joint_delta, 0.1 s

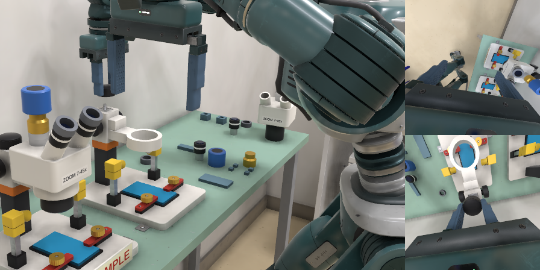R joints 103 14 -96 69 -77 92 -105, 539 -57 229, -1 0 -100, 35 94 -1, 39. L joints 150 76 -118 113 -64 112 -71, 329 366 351, 1 0 -100, 94 -35 1, 110. Torso joints 362. Base. Camera 175 1018 541, 12 -93 -35, -99 -15 4

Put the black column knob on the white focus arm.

R498495501491497497495461
